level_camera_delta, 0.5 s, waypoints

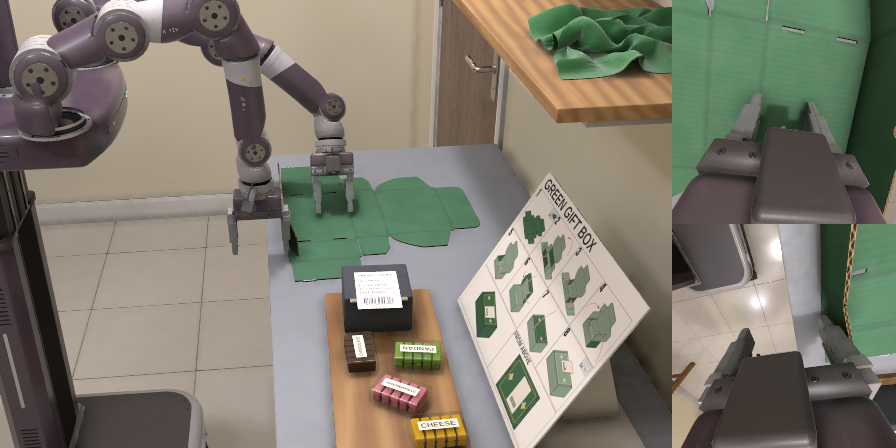R -170 878 1494, 0 100 0, 100 0 9, 94. L -19 888 1672, 4 88 -48, -100 0 -8, 60. Base. Camera 1768, -1 49 87, 100 2 0

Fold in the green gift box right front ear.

R541499550501500500501 L497507499500500501501 B500500500
